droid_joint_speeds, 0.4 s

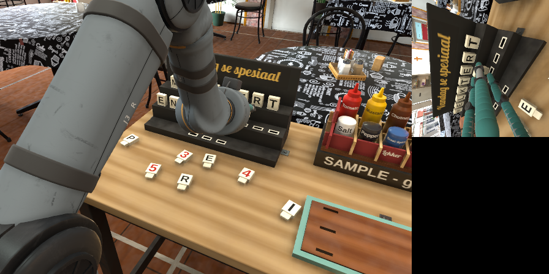R joints 21 -20 45 117 10 -50 47, 801 -54 115, 88 3 -48, -23 -85 -47, 35. Torso joints 712. Base. Camera 153 -252 511, 74 35 -58, 43 -90 1

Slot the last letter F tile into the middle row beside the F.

[0.02, -0.01, 0.11, -0.02, -0.01, -0.08, 0.07, 0.79, 0.000, 0.000, 0.000, 0.000]
